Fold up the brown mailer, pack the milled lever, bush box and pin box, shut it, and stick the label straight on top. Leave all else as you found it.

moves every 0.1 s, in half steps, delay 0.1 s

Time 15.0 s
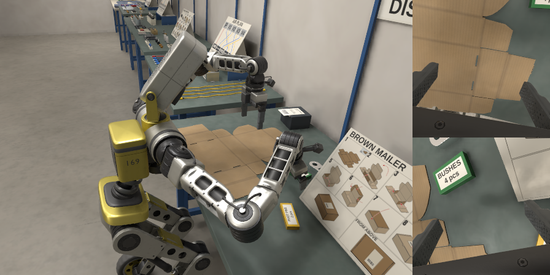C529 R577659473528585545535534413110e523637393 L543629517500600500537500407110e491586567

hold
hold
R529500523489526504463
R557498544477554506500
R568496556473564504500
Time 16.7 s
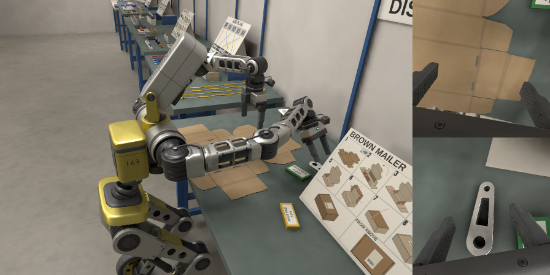C529 R614662502538581456425500434073e547627472 L543629517500600500537500407110e492587567

hold
hold
R502518500
R502536500
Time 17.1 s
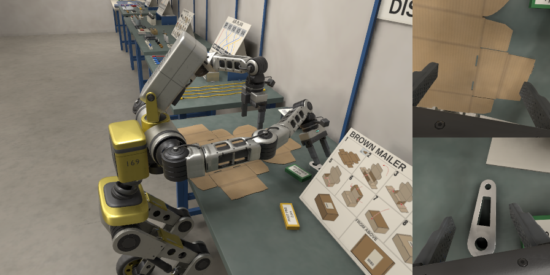C529 R615663503538581455424500435073e547628473 L543629517500600500537500407110e492587567

R502544500
R502542500
R502542500
R502540500
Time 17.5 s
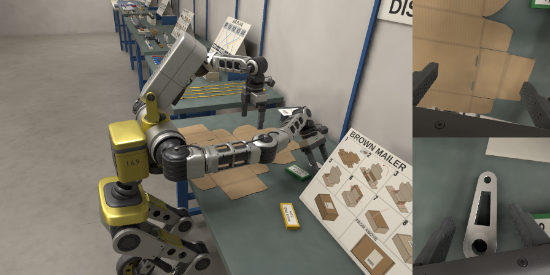C529 R615672503538581455424500435073e547633473 L543629517500600500537500407110e492587567

R500524500
hold
R500500500
R500500500500500500460
